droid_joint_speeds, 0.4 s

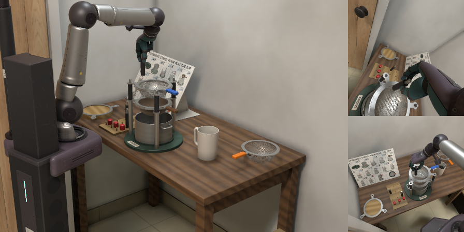R joints 34 13 25 86 32 70 -77, 519 15 376, 2 2 -100, 52 85 3, 13, tips 15 33 124, 24 61 125, 6 60 125, -10 42 56, -22 42 51. Torso joints 609. Base. Camera -1103 -1334 937, 75 55 -36, 59 -81 1

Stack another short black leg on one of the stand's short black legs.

[0.45, 0.21, 0.05, -0.22, -0.20, 0.76, -0.92, 1.00, 0.000, 0.000, 0.000, 0.000, 0.000, 0.000, 0.000, 0.000, 0.000, 0.000, 0.000, 0.000, 0.000, 0.000, 0.000, 0.000, 0.000, 0.000, 0.000]
